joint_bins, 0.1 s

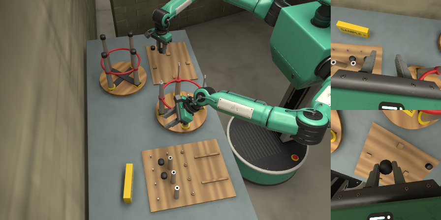R joints 102 50 -106 82 -82 84 0, 671 -374 175, 0 0 -100, 51 -86 0, 29. L joints 103 32 -108 86 66 -48 -124, 806 139 227, 69 -16 -71, -22 -98 0, 46. Torso joints 557. Base. Camera 1021 787 1172, -19 -59 -79, -95 30 0

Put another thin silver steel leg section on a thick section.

132 120 126 125 132 130 136 0 124 133 126 127 125 133 127 106 128 128 128 128
